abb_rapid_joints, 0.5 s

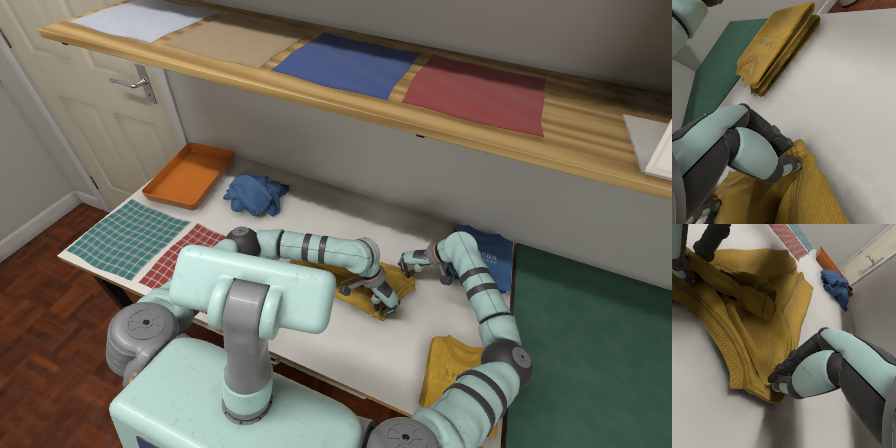R joints 76 50 -50 71 129 -85 -32, 618 -163 814, 0 1 -100, 9 100 1, 0, tips 9 34 104, 17 36 103, 3 44 104. L joints 89 22 -65 86 104 -73 3, 471 -128 815, 1 5 -100, 7 100 6, 1, tips 12 -28 104, 18 -41 105, 3 -41 106. Torso joints 141. Base. Camera -2 -145 1641, 64 22 -74, 38 -92 5
T_ROB_R: MoveAbsJ [75.9,50.3,-49.6,70.6,128.8,-85.2,-32.4], vmax, fine, tool0;
T_ROB_R: g_MoveTo 0.0;
T_ROB_R: Set_thumb [9.2,34.2,104.5];
T_ROB_R: Set_index [17.2,35.7,103.0];
T_ROB_R: Set_middle [3.1,44.4,104.5];
T_ROB_L: MoveAbsJ [88.8,22.4,-65.2,86.2,104.2,-73.2,3.5], vmax, fine, tool0;
T_ROB_L: g_MoveTo 0.6;
T_ROB_L: Set_thumb [12.2,-27.9,104.1];
T_ROB_L: Set_index [17.9,-41.4,105.3];
T_ROB_L: Set_middle [3.2,-40.7,105.5];
Set_torso [141.4];
Set_base [0.0,0.0,0.0];

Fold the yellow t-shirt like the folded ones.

T_ROB_R: MoveAbsJ [78.3,51.6,-49.7,73.0,129.2,-86.3,-28.5], vmax, fine, tool0;
T_ROB_R: Set_thumb [18.7,73.7,78.6];
T_ROB_R: Set_index [14.8,15.7,89.5];
T_ROB_R: Set_middle [4.3,30.5,97.6];
T_ROB_L: MoveAbsJ [89.3,24.0,-63.7,88.1,105.7,-73.4,3.8], vmax, fine, tool0;
T_ROB_L: g_MoveTo 0.0;
T_ROB_L: Set_thumb [18.2,-67.7,81.0];
T_ROB_L: Set_index [13.9,-13.3,87.2];
T_ROB_L: Set_middle [4.9,-25.8,96.2];
Set_base [0.1,-0.2,0.0];
